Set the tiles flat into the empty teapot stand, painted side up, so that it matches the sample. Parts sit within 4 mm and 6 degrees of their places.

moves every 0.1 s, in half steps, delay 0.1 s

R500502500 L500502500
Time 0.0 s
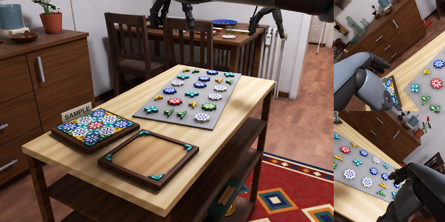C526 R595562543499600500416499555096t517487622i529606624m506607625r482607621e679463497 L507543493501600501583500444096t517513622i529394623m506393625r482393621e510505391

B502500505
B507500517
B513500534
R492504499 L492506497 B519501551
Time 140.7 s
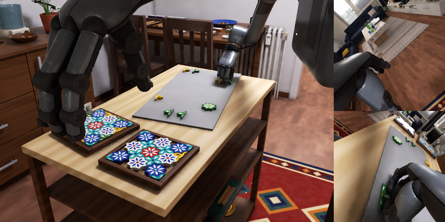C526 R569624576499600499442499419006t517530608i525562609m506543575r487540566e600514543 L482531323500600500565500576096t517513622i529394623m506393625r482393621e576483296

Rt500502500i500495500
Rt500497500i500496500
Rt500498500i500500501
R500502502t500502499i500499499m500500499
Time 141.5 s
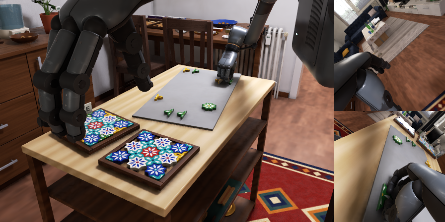C526 R569623576499600500442499419003t517531608i525558609m506543572r487540564e600514543 L482531323500600500565500576096t517513622i529394623m506393625r482393621e576483296

R486472486500494498500t501506498i500495497m500500498r500501498
R470470470498490498500i500494497r500500497
R449470450498484500500t501507498m500500497r500500497
R433474434500478500500t501507497i500493497m500500497r500500497
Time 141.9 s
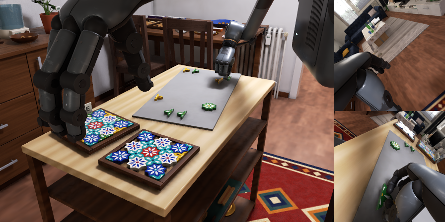C526 R564617572500600499446499416003t517531608i525558609m506543571r487541563e602508543 L482531323500600500565500576096t517513622i529394623m506393625r482393621e576483296

R416482418500472500500m500500497
R407492406498468500500m500500497r500500497
R406500402498466500500
R408502399500466500500m500500497r500501497
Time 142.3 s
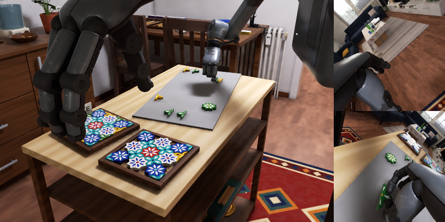C526 R543613551499600499469499405003t517531608i525558609m506543567r487541559e598505542 L482531323500600500565500576096t517513622i529394623m506393625r482393621e576483296

R414502399500466500500e449506499
R417502396498466500500e441512498
R425502395498466500500m500501498r500501499e441516496
R433502394500466500500e438512492
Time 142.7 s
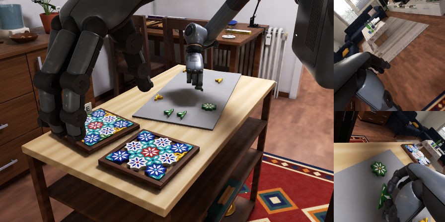C526 R527613531500600499491499400003t517531608i525558609m506544565r487542557e590507542 L482531323500600500565500576096t517513622i529394623m506393625r482393621e576483296

R439502395500468500500
R445502392500468500500 L500502500
R453502391500466500500
R457502389498466500500
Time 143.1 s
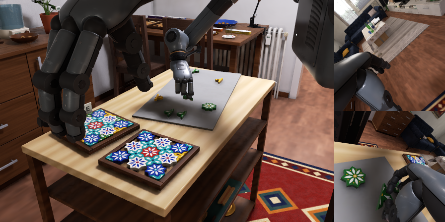C526 R514613505500600500519500402003t517531608i525558609m506545563r486542556e572512539 L482531323500600500565500576096t517513622i529394623m506393625r482393621e575483296

R465502388498466500500
R471502389500466500500
R479502386500466500500e430504459
R482502383500466500500
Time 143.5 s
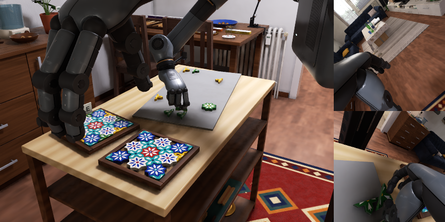C526 R508613484500600499540499409003t517531608i525558609m506545563r486542556e560515533 L482531324500600500565500576096t517513622i529394623m506393625r482393621e575483296

R488502383500466500500
R491502386500468500500
R494504398498472502500
R496508412498476502500
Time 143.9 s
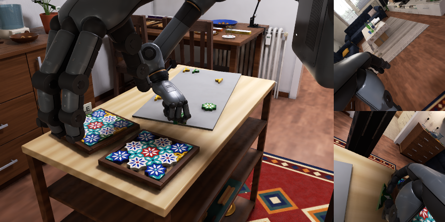C526 R505613456500600499564499423003t517531608i525558609m506545563r486542556e542519519 L482531323500600500565500576096t517513622i529394623m506393625r482393621e575483296

R499514434500480500500
R500518454500486500500
R500518474500492500500
R500514488
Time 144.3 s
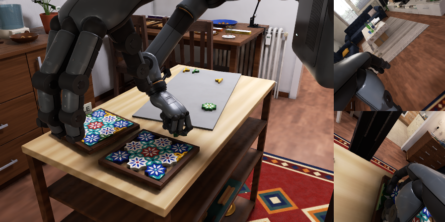C526 R505616445500600499572499430003t517531608i525558609m506545563r486542556e536522511 L482531323500600500565500576096t517513622i529394623m506393625r482393621e575483296

R499508496
hold
hold
hold
R500506498502500502500
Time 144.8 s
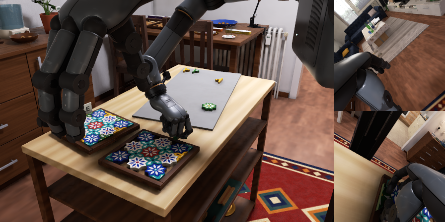C526 R505617445500600499572499430003t517531608i525558609m506545563r486542556e536523510 L482531323500600500565500576096t517513622i529394623m506393625r482393621e575483296

R500510498504500501500
R500512500
R500514500
R497510492
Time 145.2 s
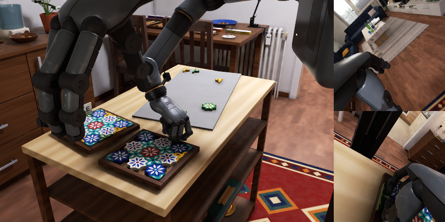C526 R505619445500600501572501430003t517531608i525558609m506545563r486542556e535524509 L482531323500600500565500576096t517513622i529394623m506393625r482393621e575483296

R492504485
R488502484
R490502485
R495502491
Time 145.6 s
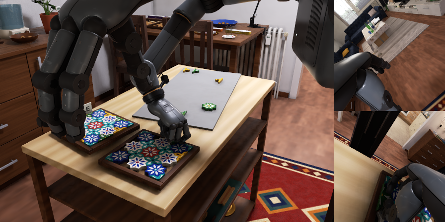C526 R504620442500600501572501430003t517531608i525558609m506545563r486542556e534525507 L482531323500600500565500576096t517513622i529394623m506393625r482393621e575483296

R496504497
R498508498
R500510500
hold
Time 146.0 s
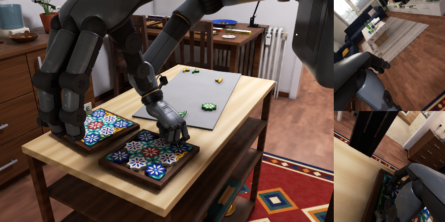C526 R503621441500600501572501430003t517531608i525558609m506545563r486542556e533526505 L482531323500600500565500576096t517513622i529394623m506393625r482393621e575483296

hold
hold
Rt501505498i500495497
R500498500t500502499i500498499
R500488502t500499500i500501500
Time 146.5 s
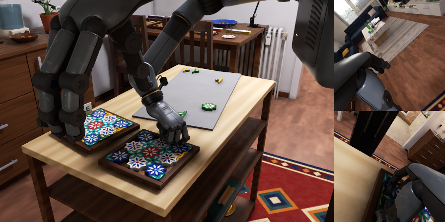C526 R503621441500600501572501430003t517531608i525558609m506545563r486542556e533526505 L482531323500600500565500576096t517513622i529394623m506393625r482393621e575483296

R501478504t500498500i500502500
R504472516500498500500t500497500i500503500
R506470531500496500500t500496500i500506500m500499504r500499504e512464527
R511480551500494500500t500499500m500499507r500498506e516466532
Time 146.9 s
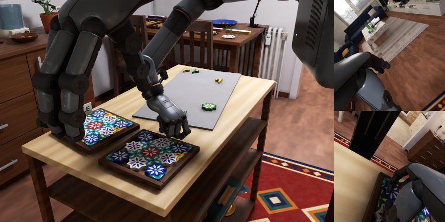C526 R503615443499600501573501431007t517529608i525560609m506544563r486542556e534522508 L482531323500600500565500576096t517513622i529394623m506393625r482393621e575483296

R513490569500492498500m500500509r500498507
R516498587498490498500r500499505
R520502600498490498500m500500504r500500504
R522504606498490500500m500500502
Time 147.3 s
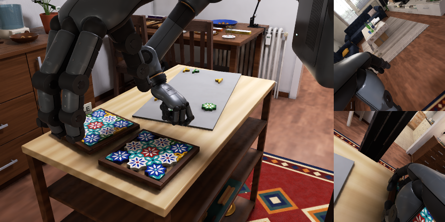C526 R507613462499600500577500436009t517528608i526564609m506544573r487540565e541517518 L482531323500600500565500576096t517513622i529394623m506393625r482393621e575483296

R522506604500490500500r500500502
R519516592500490498500m500500501
R515524579500492498500
R512526557500494498500
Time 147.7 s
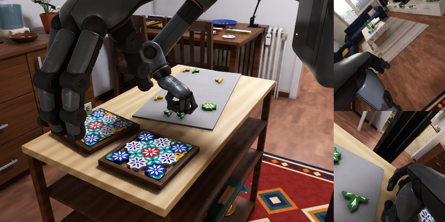C526 R511615480499600499581500442009t517528608i526564609m506544574r487540567e547516524 L482531324500600500565500576096t517513622i529394623m506393625r482393621e575483296

R508524541500496500500
R503518526
R502512514502498500500
R501508504
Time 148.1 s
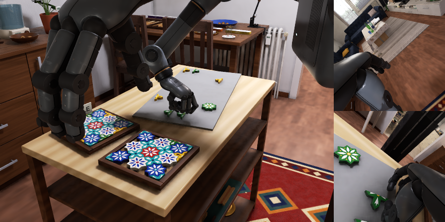C526 R512619488500600499583500443009t517528608i526564609m506544575r487540567e550518526 L482531323500600500565500576096t517513622i529394623m506393625r482393621e575483296

hold
hold
hold
R500508500t500502500i500497500
R500514500t500505500i499494500
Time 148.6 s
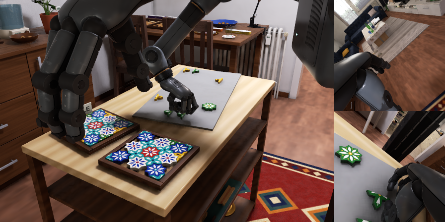C526 R512620489500600499583500444009t517528608i526564609m506544575r487540567e550518526 L482531323500600500565500576096t517513622i529394623m506393625r482393621e575483296

R500518500
R500518500i499494500
Ri499494499
R500506500t500502499i499494499
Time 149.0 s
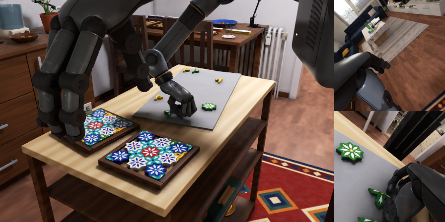C526 R512623489500600499583500444001t517533608i525557610m506544575r487540567e549521525 L482531323500600500565500576096t517513622i529394623m506393625r482393621e575483296

Rt500503500i500494500
Rt500504500
R500502500t500501499i500499499
Rt501503498i500497497m500500498r500500498
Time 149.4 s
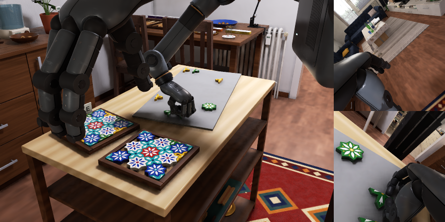C526 R512623489500600499583500444000t517534608i524553610m506544575r487540567e549521525 L482531323500600500565500576096t517513622i529394623m506393625r482393621e575483296

Rm500500497r500500497
Rt501505498i500495497m500500497r500500497
Rt501506498m500500497r500500497
R500500500i500494497m500500497r500500497
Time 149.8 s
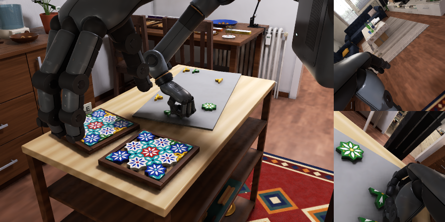C526 R512623489500600499583500444000t517534608i524553609m506544572r487540564e549521525 L482531323500600500565500576096t517513622i529394623m506393625r482393621e575483296

R500492498t501507497i499493496m500500497r500500497
R499480494
R498472482500502500500m500500497r500500497e498474502
R495468464e494470497
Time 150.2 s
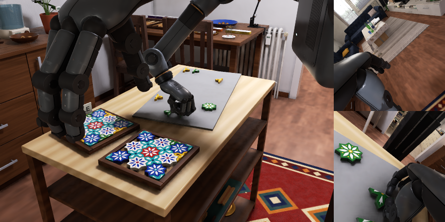C526 R512620488500600499583500444000t517535608i524553609m506544568r487540560e549518526 L482531324500600500565500576096t517513622i529394623m506393625r482393621e575483296

R492468441500504500500m500500497r500501498
R487472419500506500500
R484486399500506498500
R484496385498508498500m500501498r500501499
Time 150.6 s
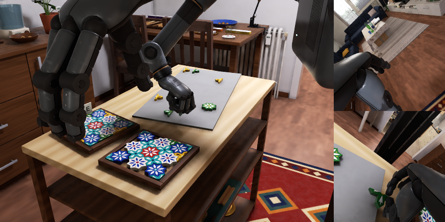C526 R510613474500600500581500441000t517535608i524553609m506544565r487541558e544516522 L482531323500600500565500576096t517513622i529394623m506393625r482393621e575483296

R483502377498508500500
R484502379500508500500
R484502379500508502500
R483502377498508502500e459506433
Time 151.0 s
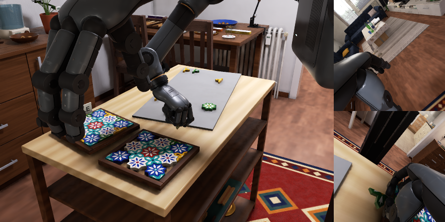C526 R507613451501600499578499437000t517535608i524553609m506545563r487542557e537519513 L482531323500600500565500576096t517513622i529394623m506393625r482393621e575483296

R484502379498508500500e462510428
R484502381500508500500
R486506393500508502500
R488508409498506502500
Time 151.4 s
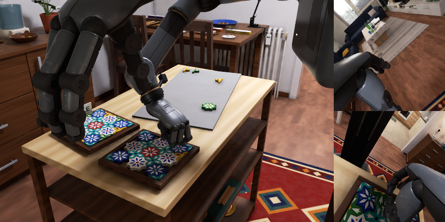C526 R504613424501600499574499433000t517535608i524553609m506545563r487542557e529523497 L482531323500600500565500576096t517513622i529394623m506393625r482393621e575483296

R491514433498506502500
R494520452
R497520474
R498514486
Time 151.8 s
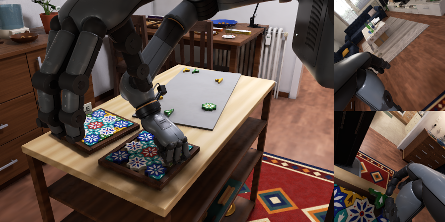C526 R502616408501600499571499430000t517535608i524553609m506545563r487542557e526528484 L482531323500600500565500576096t517513622i529394623m506393625r482393621e575483296

hold
hold
hold
R500506500502500498500
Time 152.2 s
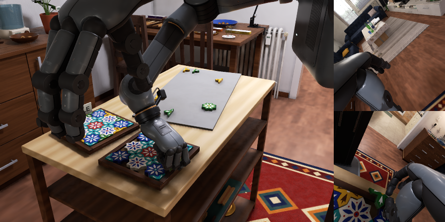C526 R502617407500600499571499430000t517535608i524553609m506545563r487542557e526529483 L482531323500600500565500576096t517513622i529394623m506393625r482393621e575483296

R500512500503498496500
R502514500
R500514500
R494510503
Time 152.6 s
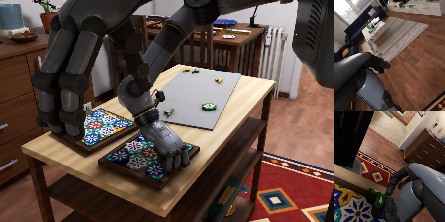C526 R502619407502600500572499430000t517535608i524553609m506545563r487542557e526531481 L482531323500600500565500576096t517513622i529394623m506393625r482393621e575483296

R489504508
R485502510
R487502508
R491502505
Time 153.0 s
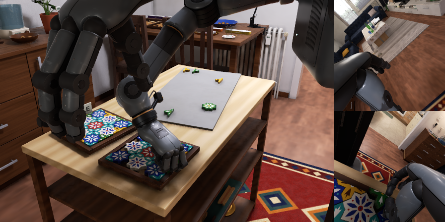C526 R499620409502600500572499430000t517535608i524553609m506545563r487542557e526531481 L482531323500600500565500576096t517513622i529394623m506393625r482393621e575483296

R496504503
R498508502
R500508500
R500506500
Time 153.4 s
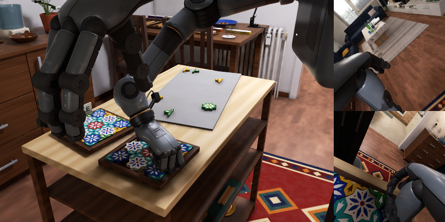C526 R499620409502600500572499430000t517535608i524553609m506545563r487542557e526532480 L482531323500600500565500576096t517513622i529394623m506393625r482393621e575483296

hold
hold
hold
Rt501503499i500496498
R500498500t500501500i500499500
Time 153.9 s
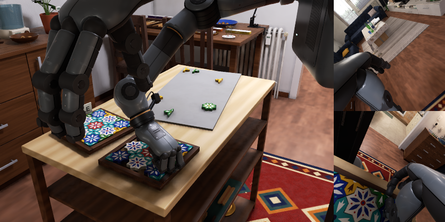C526 R499621409502600500572499430000t517535608i524553609m506545563r487542557e526532480 L482531323500600500565500576096t517513622i529394623m506393625r482393621e575483296

R500488502t500499500i500501500
R499478506500502500500t500498500i500502500
R498472518500506498500t500497500i500503500
R499470536500510498500t500493500i501509500m500499505r500499504
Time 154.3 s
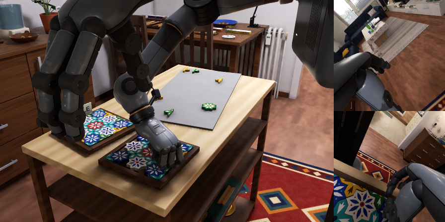C526 R498617410502600500571499429000t517533608i525554609m506545563r487542557e526530482 L482531323500600500565500576096t517513622i529394623m506393625r482393621e575483296

R496480563500518500500t500490501i501513500m500498507r500498506
R495492585500524500500t500493501m500499508r500498506
R494500608500530500500t500498499m500500506r500500505
R494502620498532500500m500501504r500500504
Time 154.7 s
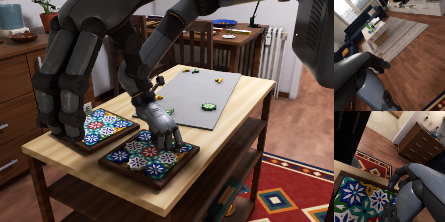C526 R497613428502600500557499418014t517525609i526567609m506543572r487540564e530524501 L482531323500600500565500576096t517513622i529394623m506393625r482393621e576483296

R495502626498534500500
R495502624500534500500
R493502624500536500500m500500501
R493502624500536500500e557480565
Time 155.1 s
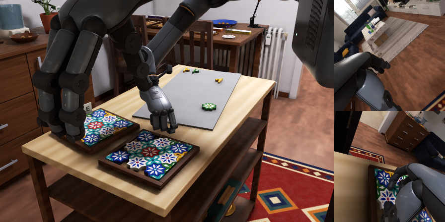C526 R495613455501600499534498406013t517525607i526567610m506544574r487540566e543521520 L482531323500600500565500576096t517513622i529394623m506393625r482393621e575483296

R495502624500534500500e558480557
R493502626500536500500e559484551
R493504626500536500500
R493502624502534500500
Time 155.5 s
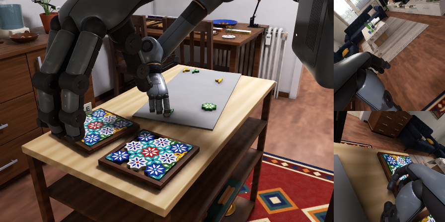C526 R494613479501600498511498401013t517525607i526567610m506544575r487540567e553519528 L482531323500600500565500576096t517513622i529394623m506393625r482393621e576483296

R495502624502534500500
R493502624500536502500
R493504624500536502500
R492506622502534500500
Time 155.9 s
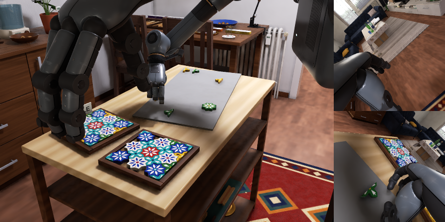C526 R492613509500600498482498402013t517525607i526567610m506544575r487540567e565519536 L482531323500600500565500576096t517513622i529394623m506393625r482393621e575483296

R493516612502530500500
R494526594500526502500
R495528569500520502500
R496524547502514500500
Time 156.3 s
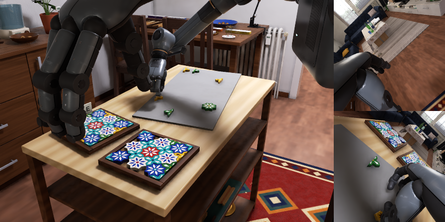C526 R491617529499600498463498407013t517525607i526567610m506544575r487540567e567524536 L482531324500600500565500576096t517513622i529394623m506393625r482393621e575483296

R498518529502508500500
R500512514
R499508506
hold
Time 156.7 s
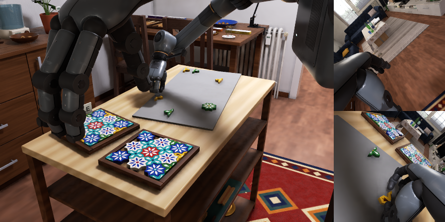C526 R491620534500600498460498409013t517525607i526567610m506544575r487540567e567526536 L482531323500600500565500576096t517513622i529394623m506393625r482393621e575483296

R500502500
hold
R500504500500502500500t500502500i500496499
R500516500t500505500i499494499
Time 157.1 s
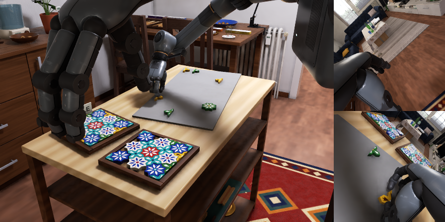C526 R491620534499600499459499409013t517526607i526566609m506544575r487540567e567526535 L482531323500600500565500576096t517513622i529394623m506393625r482393621e575483296

R500526500
R500520500i499495500
Ri499495500
R500502500t500501500
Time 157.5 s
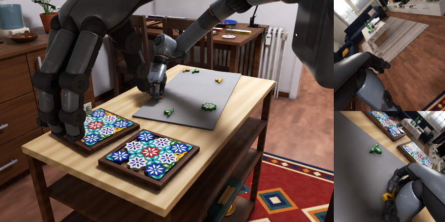C526 R491623534500600499459499409004t517530607i525559609m506544575r487540567e566529535 L482531324500600500565500576096t517513622i529394623m506393625r482393621e575483296

Rt500502500i499495500
Rt500499500i500499500
Rt501502499i500498498m500500499r500500499
Rt501505498i500496497m500500497r500500497
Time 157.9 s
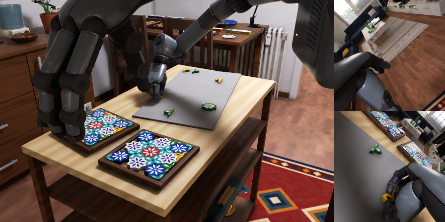C526 R491623533499600499459499409004t517530608i525557609m506544575r487540566e566529535 L482531323500600500565500576096t517513622i529394623m506393625r482393621e575483296

Rt501505498i500495497
R500490498t501507498i500493497m500500497r500500497
R499480494m500500497r500500497
R494472483500502500500m500500497r500500497
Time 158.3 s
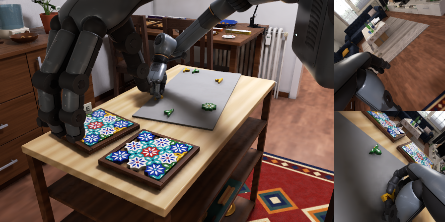C526 R491622533500600499459499409004t517530608i525557609m506544571r487540563e566528535 L482531323500600500565500576096t517513622i529394623m506393625r482393621e575483296

R489470463500504500500t501507497m500500497r500500497e507460509
R482468440500506500500e503458508
R475472419500510500500m500500497r500501497e499462504
R468484397500512500500
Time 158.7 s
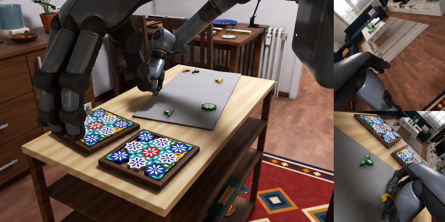C526 R488615524499600499455499410003t517530608i525557609m506544568r487540559e567521537 L482531324500600500565500576096t517513622i529394623m506393625r482393621e575483296

R466496385500512500500m500500497
R465502378498512500500r500501499
R463502376498512500500
R463502376500514500500m500501499r500501499
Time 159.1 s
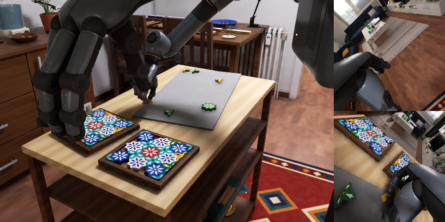C526 R479613495500600499446499416003t517530608i525557609m506544564r487542557e561518534 L482531323500600500565500576096t517513622i529394623m506393625r482393621e575483296

R463502376500514502500
R463502376498514502500
R463502378498512502500
R463500378500512500500
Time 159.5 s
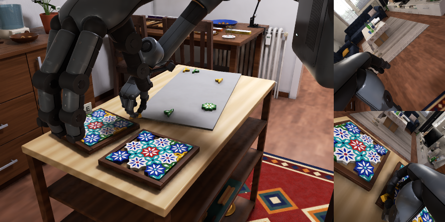C526 R472613469499600498438498421004t517530608i525557609m506545564r486542556e548517525 L482531323500600500565500576096t517513622i529394623m506393625r482393621e575483296

R464502380500512500500
R465502392500512502500
R474504409500510502500
R481510432500508502500
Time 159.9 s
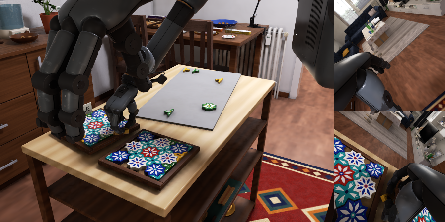C526 R465613445499600498432498427004t517530608i525557609m506545564r486542556e535514510 L482531323500600500565500576096t517513622i529394623m506393625r482393621e575483296

R486518454500506502500
R492518473
R496512486
hold
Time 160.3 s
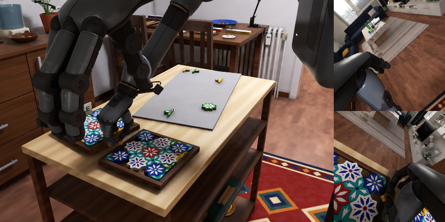C526 R463616438499600498430498429004t517530608i525557609m506545564r486542556e531516503 L482531323500600500565500576096t517513622i529394623m506393625r482393621e575483296

R500504498
hold
hold
R502508498502498502500
